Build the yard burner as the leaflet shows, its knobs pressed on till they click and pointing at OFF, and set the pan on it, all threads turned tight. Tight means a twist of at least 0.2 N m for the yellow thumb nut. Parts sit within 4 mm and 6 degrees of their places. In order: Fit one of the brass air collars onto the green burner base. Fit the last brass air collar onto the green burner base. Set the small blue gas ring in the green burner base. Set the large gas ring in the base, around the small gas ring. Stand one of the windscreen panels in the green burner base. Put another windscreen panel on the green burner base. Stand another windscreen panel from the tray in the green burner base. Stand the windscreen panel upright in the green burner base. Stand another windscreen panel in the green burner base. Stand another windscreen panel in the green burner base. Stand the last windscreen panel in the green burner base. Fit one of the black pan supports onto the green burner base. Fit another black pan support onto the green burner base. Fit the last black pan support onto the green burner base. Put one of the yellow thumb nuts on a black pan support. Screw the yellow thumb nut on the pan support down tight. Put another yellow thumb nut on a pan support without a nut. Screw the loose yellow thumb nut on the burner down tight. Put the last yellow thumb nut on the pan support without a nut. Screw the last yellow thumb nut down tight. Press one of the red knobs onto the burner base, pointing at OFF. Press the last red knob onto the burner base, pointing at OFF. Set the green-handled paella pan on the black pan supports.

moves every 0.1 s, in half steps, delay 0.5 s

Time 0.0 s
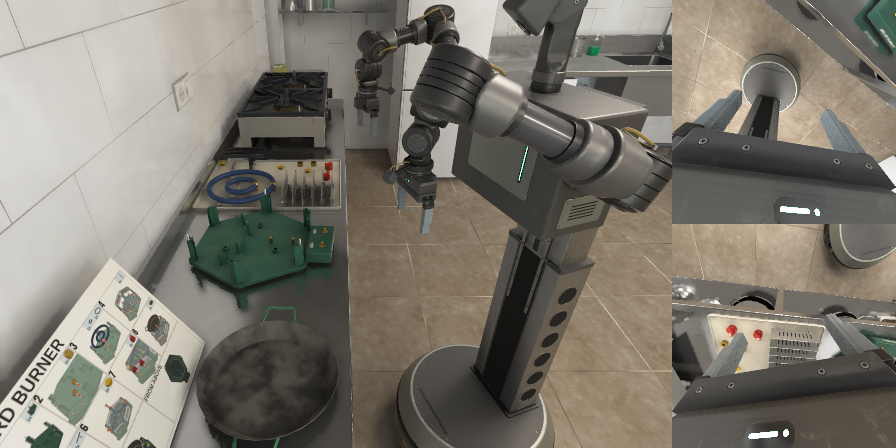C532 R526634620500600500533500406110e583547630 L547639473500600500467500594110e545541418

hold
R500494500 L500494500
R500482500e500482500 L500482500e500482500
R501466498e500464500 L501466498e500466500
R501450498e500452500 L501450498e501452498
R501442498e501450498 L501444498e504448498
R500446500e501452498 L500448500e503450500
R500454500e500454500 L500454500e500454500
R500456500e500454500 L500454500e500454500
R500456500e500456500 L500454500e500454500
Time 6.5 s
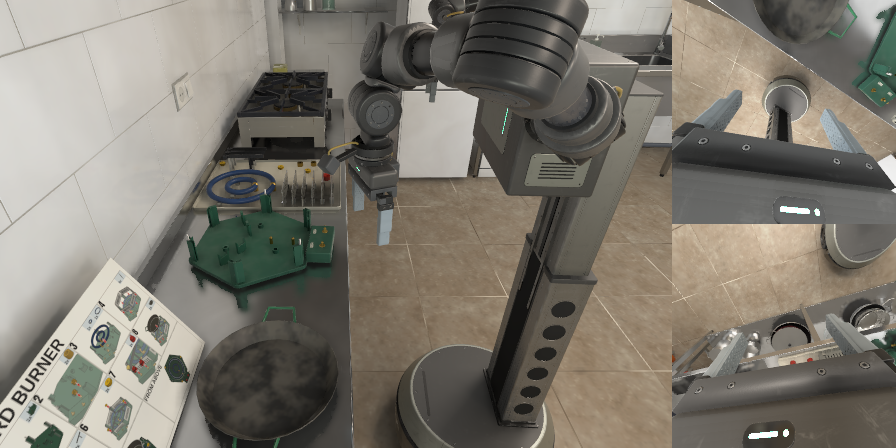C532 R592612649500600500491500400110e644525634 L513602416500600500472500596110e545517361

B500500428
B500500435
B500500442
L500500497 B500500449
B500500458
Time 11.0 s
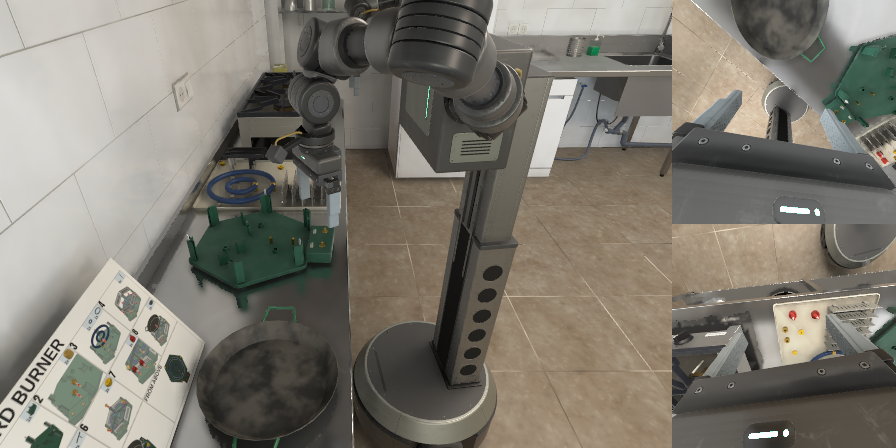C532 R512612669500600500515500401110e574525668 L493602423500600500449500586110e530517380

R503500502 L498498503
R503500502
hold
hold
hold
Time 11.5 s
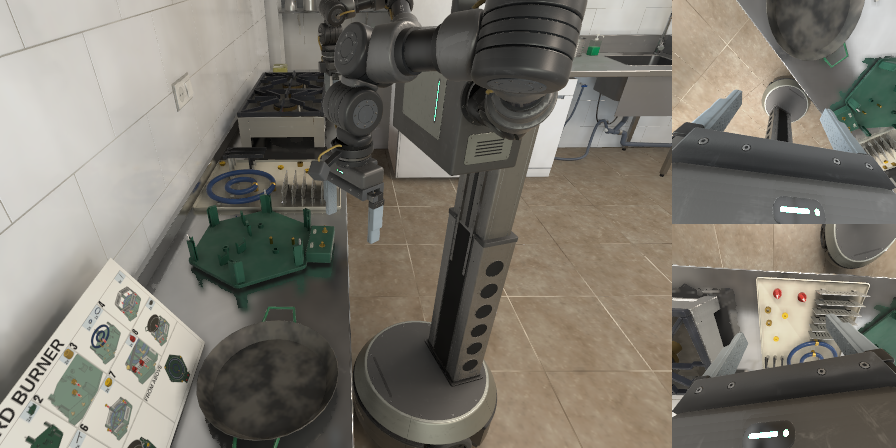C532 R493612657500600500528500404110e551525665 L507602411500600500438500578110e552517373

hold
R497502500500498500500
R491512505499494502500
R479530511496484502500
R463552519493472502500
R451574528495462504500e451552515
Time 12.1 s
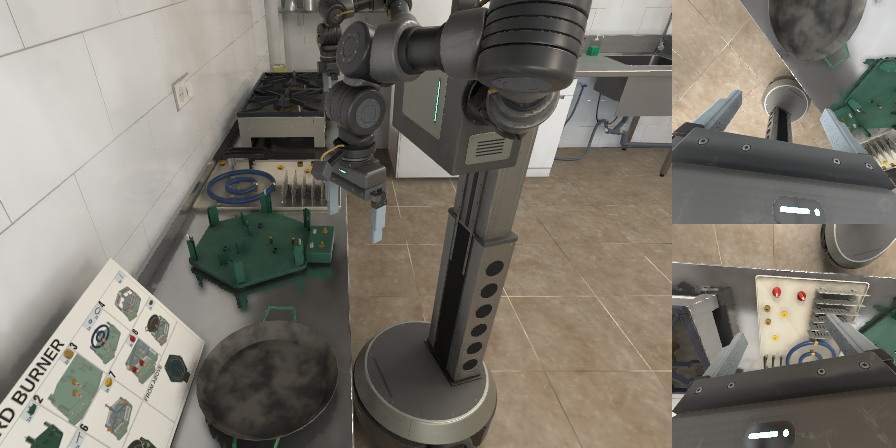C532 R492612657500600500529500404110e550525664 L507602411500600500438500578110e553517373

R445590536498456503500e442564516
R445604541499450504500e439572514
R453610545502446501500e437572510
R461610543504446501500e441570505
R469598540507452500500e449562501
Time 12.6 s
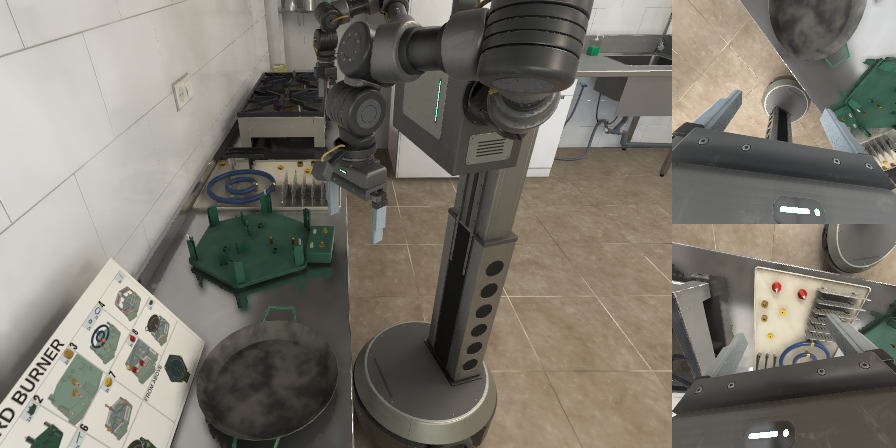C532 R487619660499600497541497409110e547528666 L508602411500600500438500578110e553517373

R479582534507460500500
R485562526507468500500
R493536515506480499500
R498514506
hold
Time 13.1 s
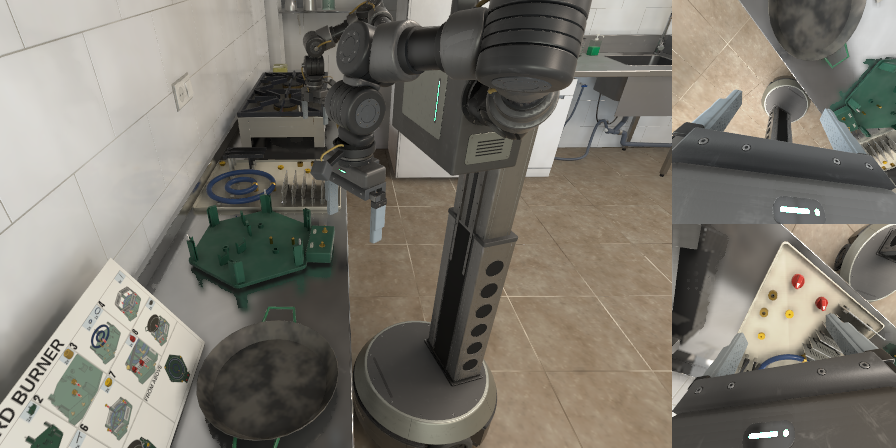C532 R476644669499600496575498434110e532545668 L507602411500600500438500578110e553517373

hold
hold
R500504500500500500460
R500524500500500500460
R500548500500500500460
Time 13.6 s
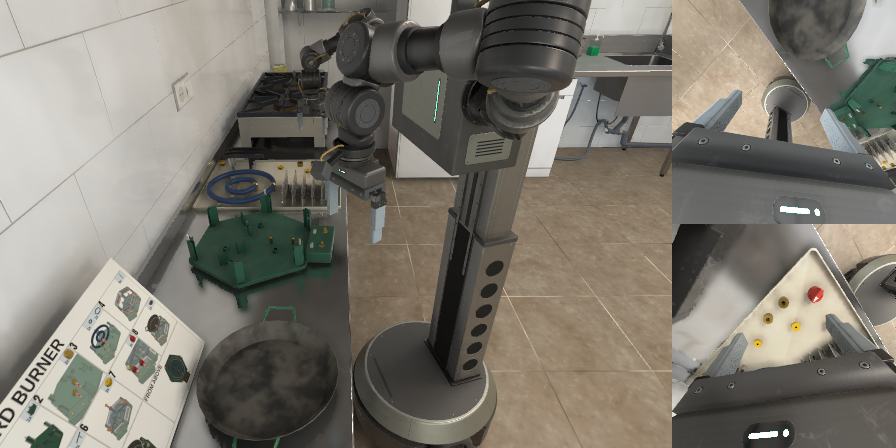C532 R473655674500600500586500449110e525553668 L507602411500600500438500578110e553517373

R500572500500502500460
R500584500500502500460
R500578500
R500560500
R500540500
R500526500
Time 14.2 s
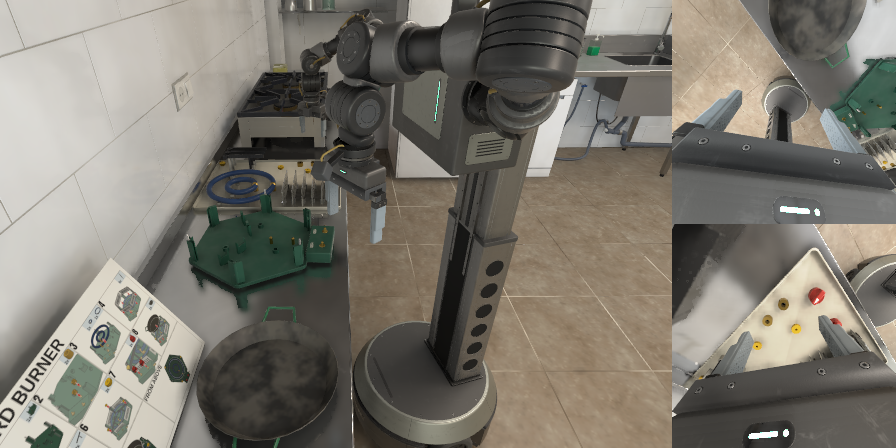C532 R473659674500600500586500449084e523555667 L507602411500600500438500578110e553517373

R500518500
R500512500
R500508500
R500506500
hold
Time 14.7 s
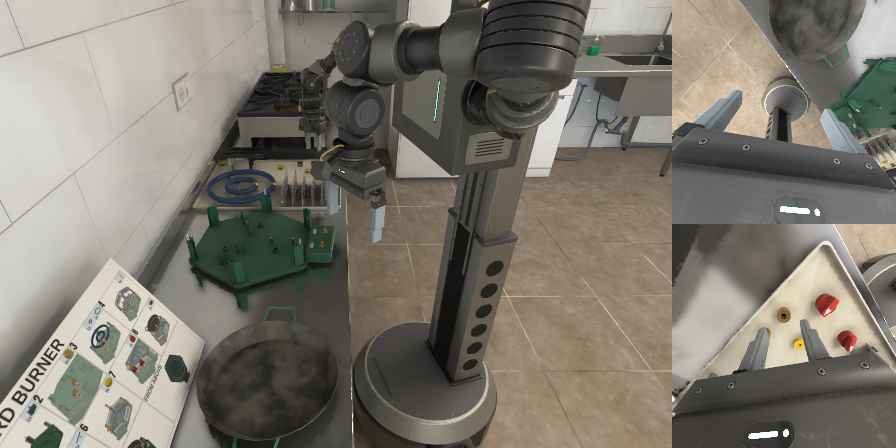C532 R473676674500600500586499448044e517564666 L507602411500600500438500578110e553517373

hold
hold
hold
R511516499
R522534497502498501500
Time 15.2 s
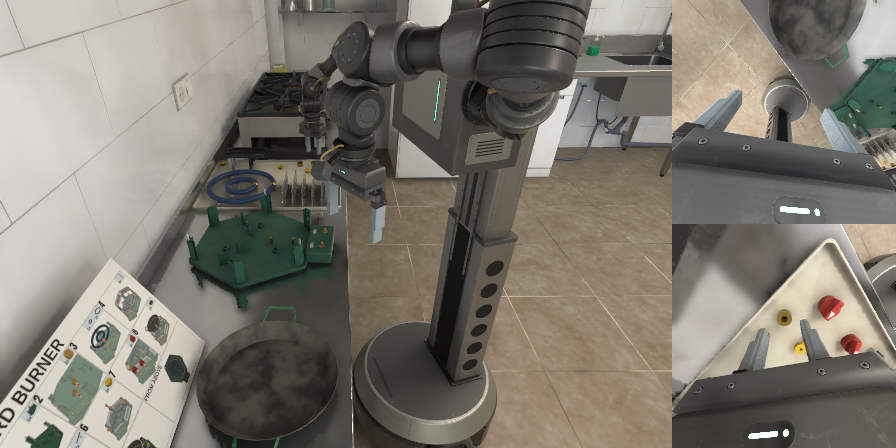C532 R473679674500600500586500448044e516566665 L507602411500600500438500578110e553517373

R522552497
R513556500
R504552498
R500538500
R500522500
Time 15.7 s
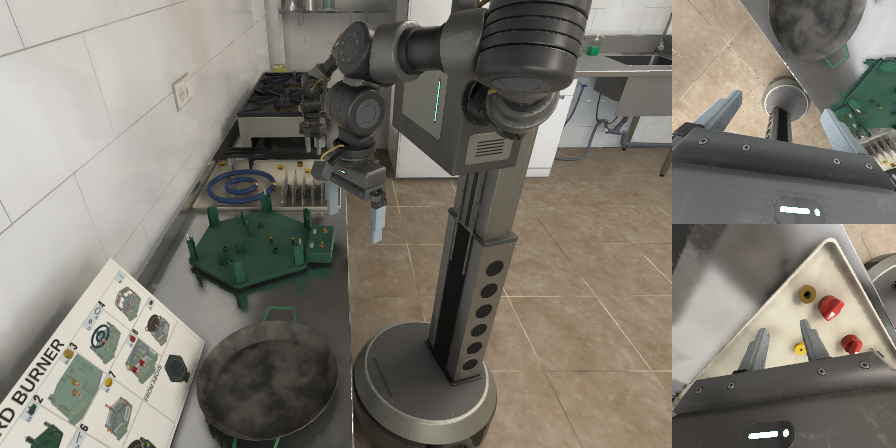C532 R473680674500600500586500448044e516566665 L507602411500600500438500578110e553517373

R500522500499500502460
R502522501499500502460
R502522504499500502460
R498504503502500501470
hold
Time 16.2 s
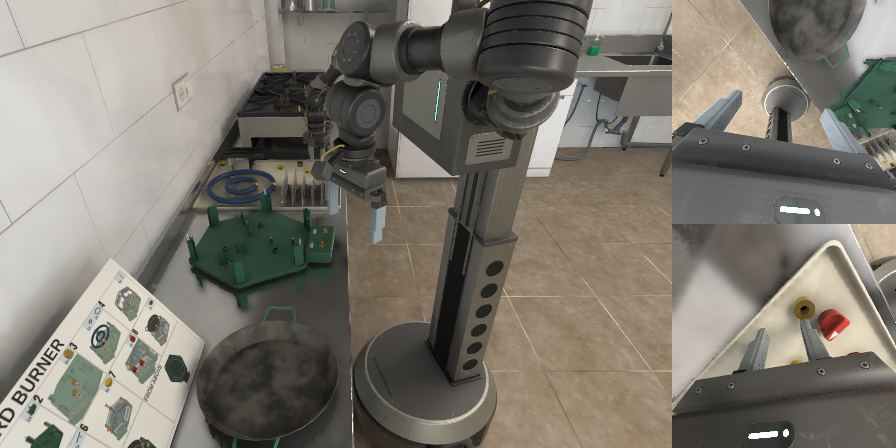C532 R476690674500600501586500449045e514572664 L508602411500600500438500578110e553517373

hold
hold
hold
hold
hold
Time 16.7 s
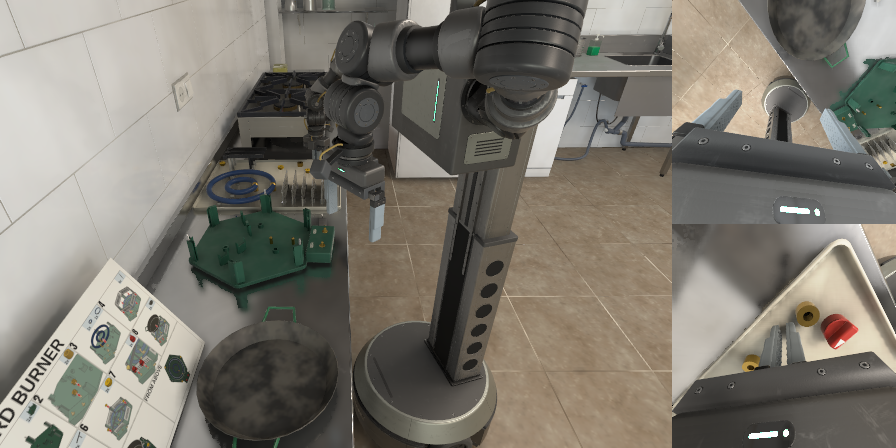C532 R476693674500600500586500449001e514574663 L507602412500600500438500578110e553517373

hold
hold
R501498498
hold
hold
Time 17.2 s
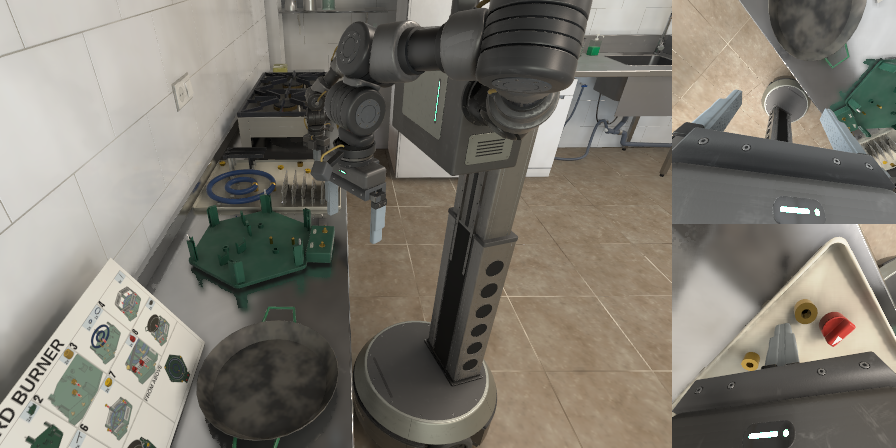C532 R476693674500600501586501449000e514573663 L507602411500600500438500578110e553517373

hold
hold
R500498500500500500540
R500498500500500500540
R500500500500500500540
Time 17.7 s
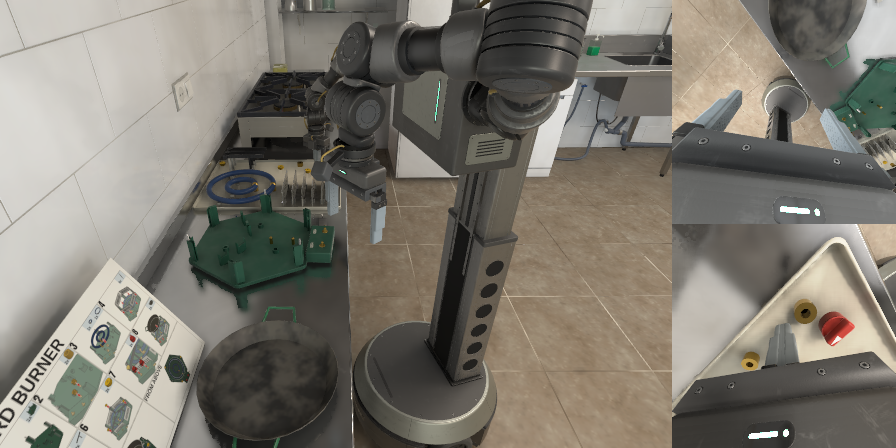C532 R476692673500600501586501449000e514573663 L507602411500600500438500578110e553517373

R500500500500500500532
hold
hold
R500488500
R500466500
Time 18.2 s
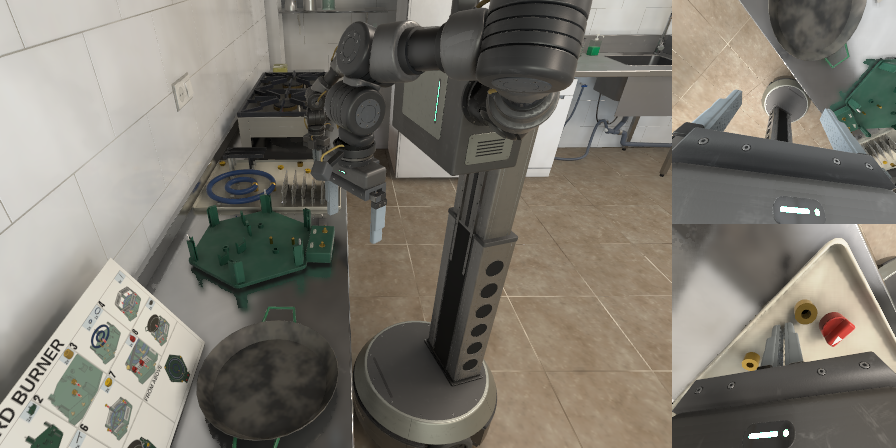C532 R476692674500600501586501449012e514573663 L507602411500600500438500578110e553517373

R500450500
R501448498497500500500
R503458500
R500468500
R500478500
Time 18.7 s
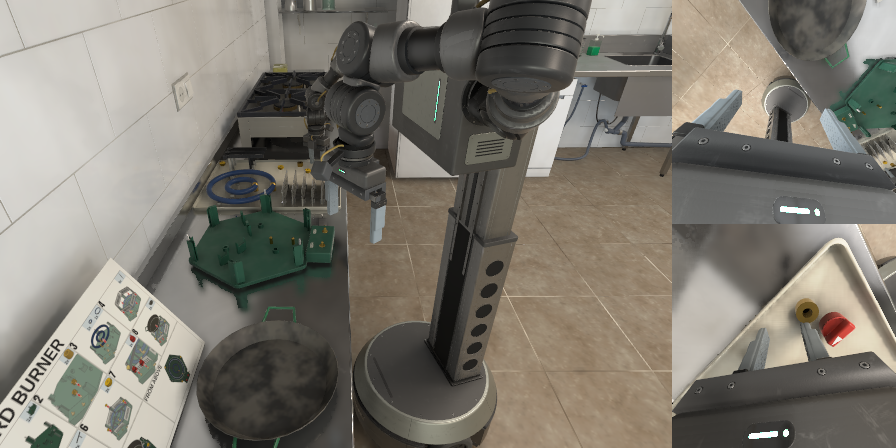C532 R476692674500600501586501449044e514573663 L507602411500600500438500578110e553517373

R498486499
R500490500
hold
R500496500
R500498500
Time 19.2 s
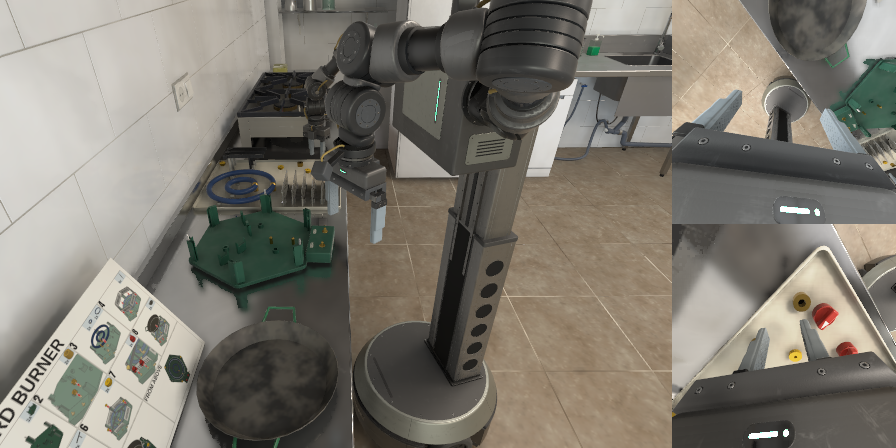C532 R476681674499600500586500449044e517565665 L508602411500600500438500578110e553517373

hold
hold
R504500501501488498500
R510500500501474498500
R513500500500460500500
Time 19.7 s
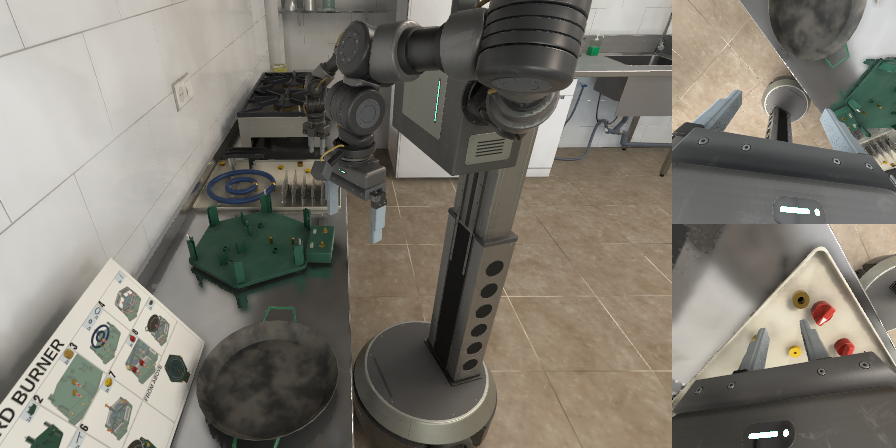C532 R476679674500600500586500449044e518563666 L507602411500600500438500578110e553517373

R513500500500450500500
R513500500500444500500
R510500500500442500500
R512500501500450500500
R510498500500460500500
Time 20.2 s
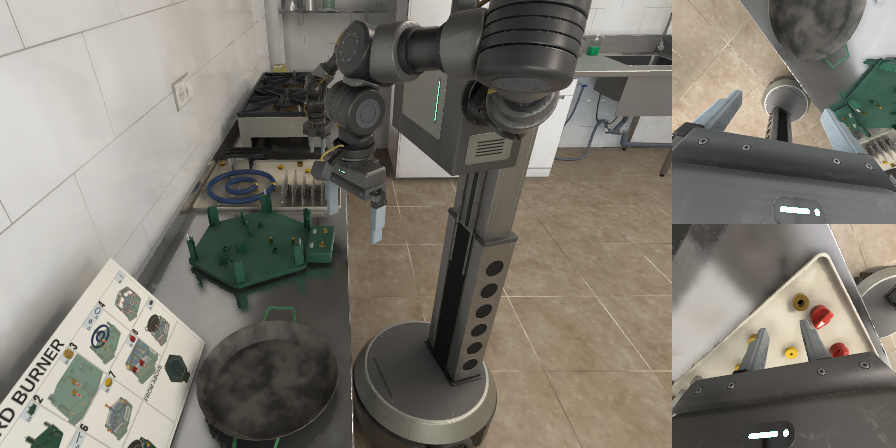C532 R477679674500600500591500459044e518563666 L507602411500600500438500578110e553517373

R517498501500476500500
R520500500500488500500
R523500500
R520500500
R514500501
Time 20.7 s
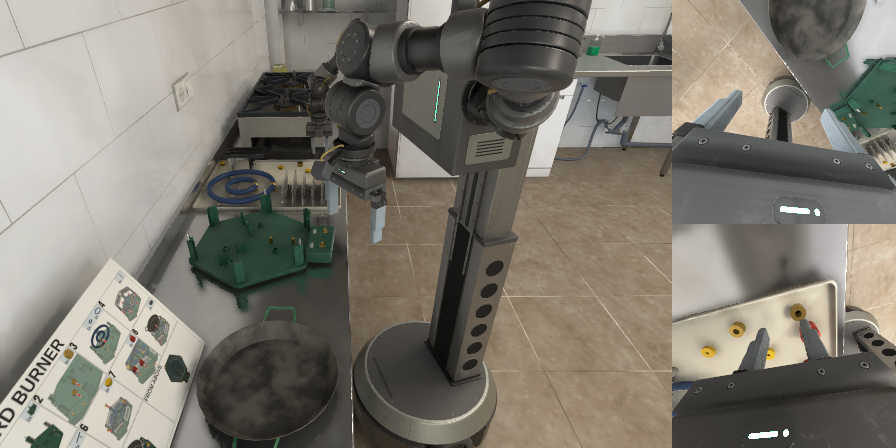C532 R480679674500600500600500501044e519562666 L507602411500600500438500578110e553517373

R509500502
R504500501
R504500501
hold
R503500500
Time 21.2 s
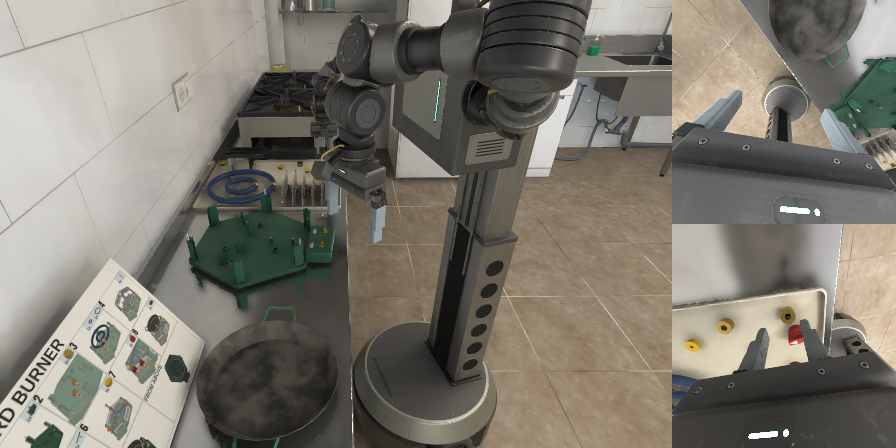C532 R485679674500600500600500510044e521559667 L507602411500600500438500578110e553517373

hold
hold
hold
R501518498
R501538498
